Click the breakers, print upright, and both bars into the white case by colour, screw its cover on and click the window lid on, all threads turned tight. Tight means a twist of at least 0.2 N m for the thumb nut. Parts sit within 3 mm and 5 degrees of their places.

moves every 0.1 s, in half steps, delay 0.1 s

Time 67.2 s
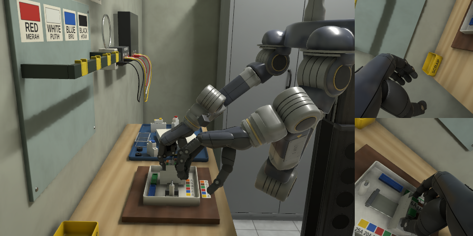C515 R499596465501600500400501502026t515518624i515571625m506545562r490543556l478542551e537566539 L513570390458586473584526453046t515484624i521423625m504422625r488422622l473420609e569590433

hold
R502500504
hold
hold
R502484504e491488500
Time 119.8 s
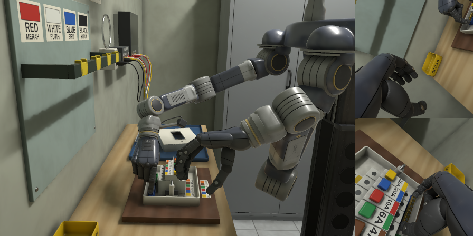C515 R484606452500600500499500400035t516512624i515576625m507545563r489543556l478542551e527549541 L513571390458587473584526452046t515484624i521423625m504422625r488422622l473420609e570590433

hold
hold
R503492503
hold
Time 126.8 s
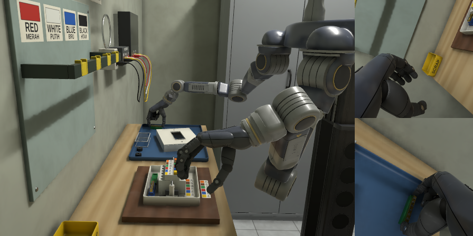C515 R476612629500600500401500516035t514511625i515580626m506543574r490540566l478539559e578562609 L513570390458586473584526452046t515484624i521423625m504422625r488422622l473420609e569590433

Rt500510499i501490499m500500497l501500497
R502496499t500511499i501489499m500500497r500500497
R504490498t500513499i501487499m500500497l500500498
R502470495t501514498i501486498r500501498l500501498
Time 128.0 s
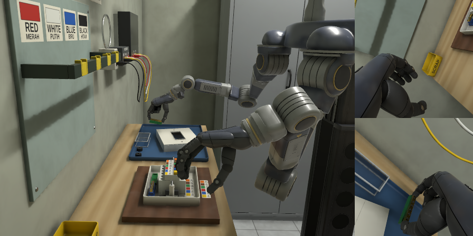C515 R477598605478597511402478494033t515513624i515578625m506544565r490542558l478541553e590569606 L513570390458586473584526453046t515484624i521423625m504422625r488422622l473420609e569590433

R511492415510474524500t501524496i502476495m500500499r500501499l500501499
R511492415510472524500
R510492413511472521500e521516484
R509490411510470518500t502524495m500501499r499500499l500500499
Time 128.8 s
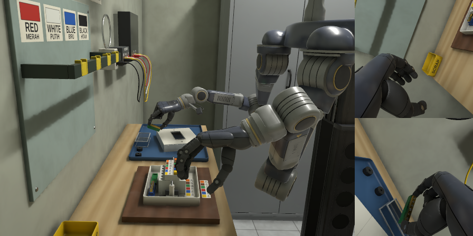C515 R479594564446584507425457449034t515514624i514578625m506545563r489543556l478542551e598577599 L513570390458586473584526452046t515484624i521423625m504422625r488422622l473420609e569590433

R508488398506464499500
R508488398506462499500
R506488397506462499500
R505486402507466495500
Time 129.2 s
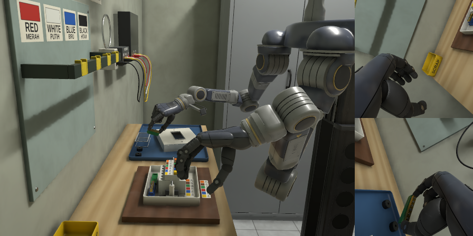C515 R481592541446584496443460428034t515514624i514578625m506545563r489543556l478542551e586571604 L513570390458586473584526452046t515484624i521423625m504422625r488422622l473420609e569590433

R506486404507468491500e407456501
R505488406509468485500e399448494
R503488411509470481500e395448480
R503488416510472478500
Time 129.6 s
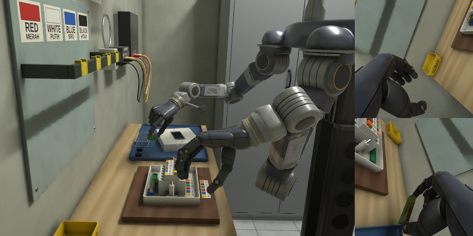C515 R481589519454588489461469413034t515514624i514578625m506545563r489543556l478542551e566562604 L513570390458586473584526452046t515484624i521423625m504422625r488422622l473420609e570590433

R503488416509474476500
R502488414511474476500
R504488413512474477500
R505488411512476477500e420454415
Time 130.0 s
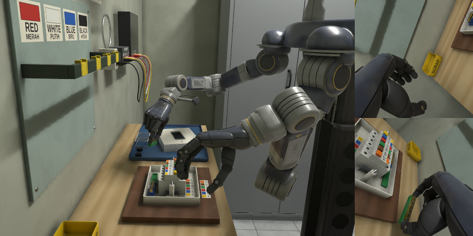C515 R482587500474596489475482405034t515514624i514578625m506545563r489543556l478542551e544552594 L513570390458586473584526452046t515484624i521423625m504422625r488422622l473420609e569590433

R504490409514476477500
R503500407515478478500t500524496
R504514413511480480500
R503526446508486488500
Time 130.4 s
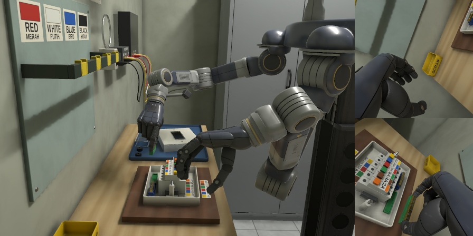C515 R483586480493600497491496400034t515514624i514578625m506545563r489543556l478542551e528543572 L513570390458586473584526453046t515484624i521423625m504422625r488422622l473420609e570590433

R504532483504492494500
R503520503
R502506506
hold
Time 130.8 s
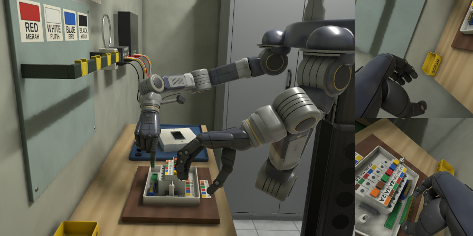C515 R484592472501600500499500400034t513513624i514578625m506545563r489543556l478542551e525544561 L513571390458586473584526453046t515484624i521423625m504422625r488422622l473420609e570590433

hold
hold
Rt503525496
R502498504
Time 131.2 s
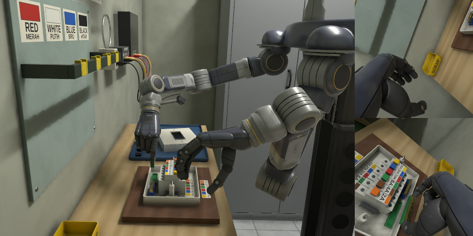C515 R483592472500600500499500400034t513513624i514578625m506545563r489543556l478542551e525544562 L513571390458586473584526453046t515484624i521423625m504422625r488422622l473420609e570590433

hold
R502498504
hold
hold
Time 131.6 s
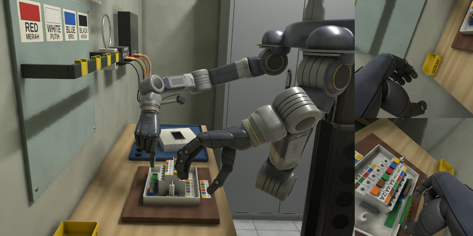C515 R483592473500600500499500400034t514514624i514578625m506545563r489543556l478542551e526544562 L513570390458586473584526452046t515484624i521423625m504422625r488422622l473420609e570590433

R506516499497500503500e502506504
R509534496494498507500
R510540498493498514500
R512536502494500520500
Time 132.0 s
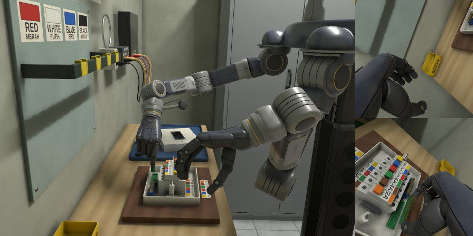C515 R484597472497600497500497400034t514514624i514578625m506545563r489543556l478542551e526546563 L513571390458586473584526453046t515484624i521423625m504422625r488422622l473420609e569590433

R511530506494500522500
R511522506494498522500
R510516502495500518500
R507510501498500512500
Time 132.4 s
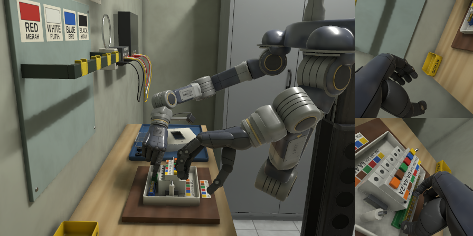C515 R485604473480598493501493400034t514514624i514578625m506545563r489543556l478542551e530552569 L513570390458586473584526452046t515484624i521423625m504422625r488422622l473420609e569590433

R505506502
hold
R506500504
R508500508
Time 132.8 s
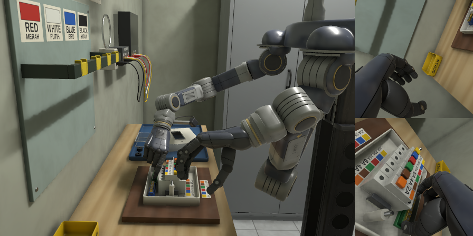C515 R486605473477597493501493400034t514514624i514578625m506545563r489543556l478542551e532554570 L513570390458586473584526453046t515484624i521423625m504422625r488422622l473420609e569590433

R502500506506502493500e489484490
R497502499513502484500
R493504499511502476500
R494504501505500472500
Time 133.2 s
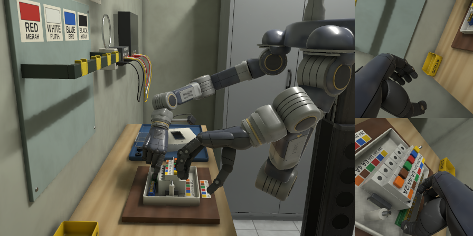C515 R486605473485599498499498400033t514514624i514579625m506545563r489543556l478542551e530551568 L513570390458586473584526453046t515484624i521423625m504422625r488422622l473420609e570590433

R494502502501500471500
R494502502500500474500
R498502501
R502502499501500502500
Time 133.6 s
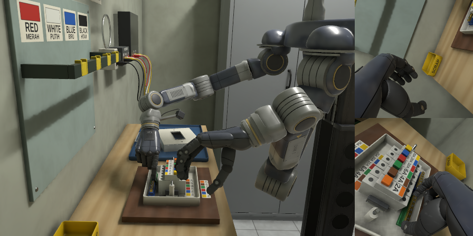C515 R484606473505600499499499400033t514514624i514579625m506545563r489543556l478542551e528550560 L513570390458586473584526452046t515484624i521423625m504422625r488422622l473420609e570590433

hold
R501502502499500503500
hold
hold
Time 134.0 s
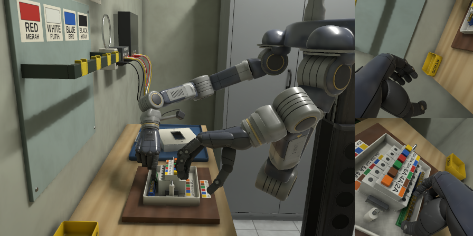C515 R484606473503600499499499400034t514514624i514579625m506545563r489543556l478542551e528550560 L513570390458586473584526452046t515484624i521423625m504422625r488422622l473420609e570590433

R503514501501500502500
R503522501500500504500
R503528503
R502534504
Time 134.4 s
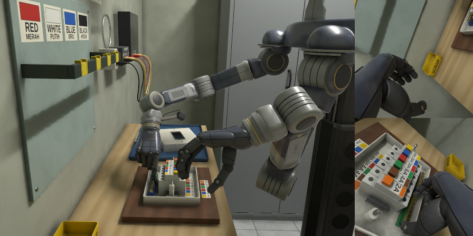C515 R484606472501600498499498400034t514513624i514578625m506545563r489543556l478542551e528551560 L513570390457586473584526452046t515484624i521423625m504422625r488422622l473420609e570590433

hold
hold
R502520504
R502510504
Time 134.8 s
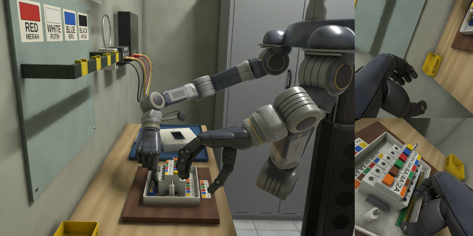C515 R484607472501600499499499400034t514513624i514578625m506545563r489543556l478542551e528551560 L513570390457586473584526452046t515484624i521423625m504422625r488422622l473420609e570590433

R502498504e498494505
R503488503
R503488503
hold
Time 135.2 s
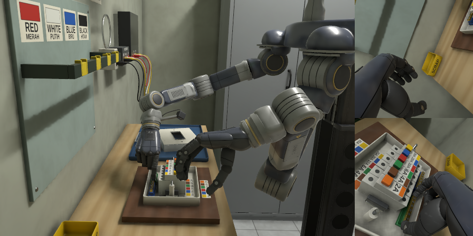C515 R484606473502600500499500400034t514514624i514578625m506545563r489543556l478542551e527550560 L513571390458587473584526452046t515484624i521423625m504422625r488422622l473420609e570590433

hold
hold
Rt502523496i503475495
Lt500503501i500496501m500504499r500501500
Lt500512502i498486502m500520488r500515494l501506500
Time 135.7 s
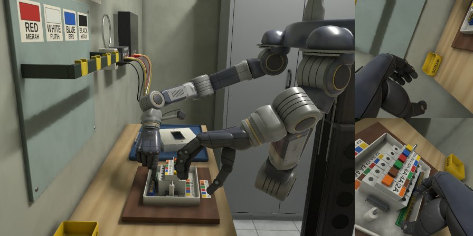C515 R484606473501600499499499400034t514514624i514579625m506545563r489543556l478542551e528550561 L513570390458586473584526453046t515484624i521422625m504422625r488422622l473420609e569590433

Lt500521500i496479500m501532468r501533476l504526492
Lt500523498i495481498m502527458r502535457l507541471
Lt500517497i496486497m502514467r504521454l505532458
Li498492498m501501483r502506473l504514463
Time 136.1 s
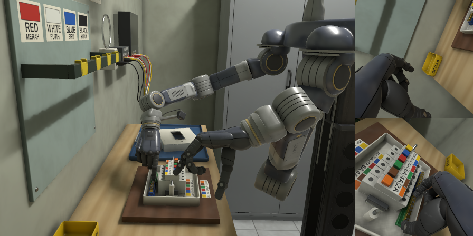C515 R484606473501600499499499400034t514514624i514579625m506545563r489543556l478542551e528550561 L513570390458586473584526453064t515506624i517400625m505455587r490458588l477456591e570590433

Lm500500492l500501479
Lr500500498l500499492
Rt501518498i502481497 Lt500491501i500504501r499500496l500499496
R503494501t501506500i501494500 Lt500483502i500511502
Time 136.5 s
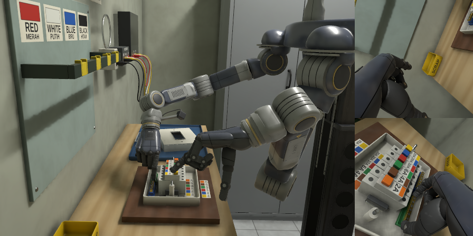C515 R484606473501600499499499400034t514514624i514579625m506545563r489543556l478542551e528550561 L513571390458586473584526453071t515512623i515394624m506456575r491460570l479461561e570590433

R503490501t500499500i500501500 Lt500484501i500511501
R503472503t500498500i500502500 Lt500488500i500513500
R502448504t500498500i500504500 Lt500489500i500511500
R502430510501500502500t500493500i500508500m500499503r500499502l501499502 Lt500494500i500512500
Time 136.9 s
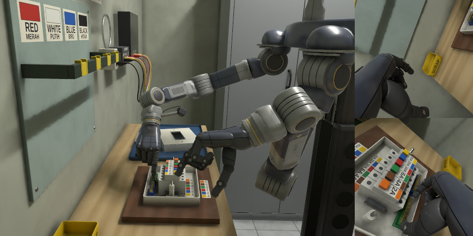C515 R485601473501600499499499400036t514512625i514580626m506545563r489543556l478542551e527549561 L513570390458586473584526453045t515493624i516410625m506456575r490460567l479461560e570590433

R504418520499500503500t500492500i500509500m500499506r501497504e492462527 Lt500493500i500506500
R509424546492498512500r500498506l501498506e507476562 Lt500496500i500505500
R514440572486496523500i501503500m500500506r500499504l500499503e530502594 Li500504500
R517468591485496531500m500499505e551522607 Lt500501500i500501500m500500499
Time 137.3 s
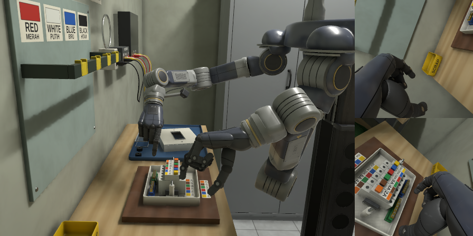C515 R485585479494600495500495400048t514504625i514589626m506544569r490540561l478540555e527543569 L513571390458587473584526452033t515485625i516419625m506456575r490460567l479461560e570590433

R517492599486496532500m500499504r500500502l500500502 Lt500493499i500509499m500500498r500500498l500500499
R517504599488496533500 Lt500499500i500502500m501500500r500500499l501500500
R518510597494496535500m500500501r500500502e592544582 L501500502t500492499i500508499m500500499r500500499l500500499
R518512601500498535500r500500502l501500502e596536572 L494508516507496497500t500502500i500497500m500500501r500500501l500500501
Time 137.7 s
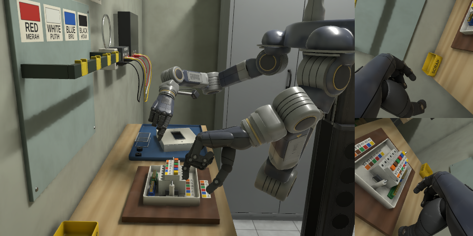C515 R488583501468594485506486401048t514503625i515589626m506543573r490540563l478540557e542551592 L513570390458586473584526452027t515482624i516425625m506456574r490460566l479461559e569590433

R518512606503498532500r500500502e599530562 L488516532514494492500
R516512607510498522500r500500502 L483522542521490489500
R514510607516498511500l500499501 L479524546529486485500
R513510606517498504500 L478524544530484485500
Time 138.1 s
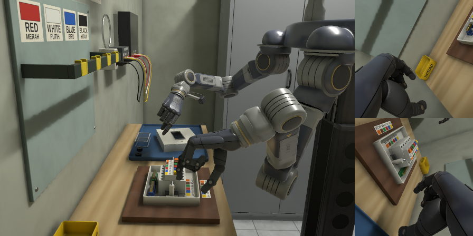C515 R490585524450586488510492401048t514503625i515589626m506543574r490540566l479540559e564557606 L510575398465592482588526461029t515483624i516423625m506456574r490460567l478461560e571591436

R511510606518498501500e548480531 L479522542528484484500
R511510606521500498500e541472530 L481522541527484482500
R513508606519500494500e533472525 L482522538527484482500
R511508606515498485500e515468520 L482522538527484482500
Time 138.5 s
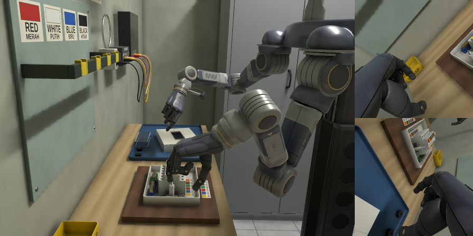C515 R493587548450586499511506401048t514503625i515589626m506543574r490540566l478539560e576554613 L505580408480598500596520478029t515484624i516422625m506456574r490460567l478461560e571591439

R507508606512496473500e494460516 L481522541527484482500
R505508602506496465500 L478524544526484480500
R505508598501496462500 L476528545524486479500
R505506598495496463500 L480524539519488483500
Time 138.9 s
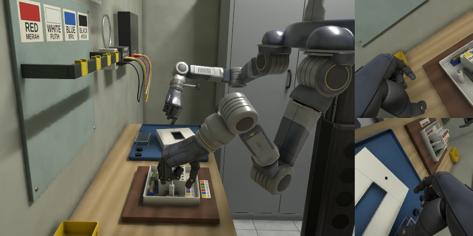C515 R495590572469595504516509402048t514503625i515589626m506543574r490540566l478539560e577547617 L501586418494598518599507493029t515484624i516422625m506456574r490460567l478461560e569591441

R506506595491496465500e454470494 L487516530512492488500
R507514593490496467500e450472489 L496508517507496495500
R506522589488496472500e439484481
R506526563489496481500e449494478
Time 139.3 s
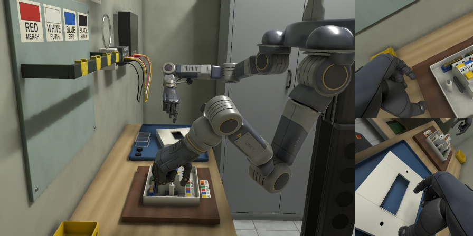C515 R498593593494600495520496402048t514503625i515589626m506543574r490540566l478539560e568541616 L499589425501597526600500498029t515484624i516422625m506456574r490460567l478461560e569591443

R505530533495498489500 L501500497
R503522512
hold
R502500499
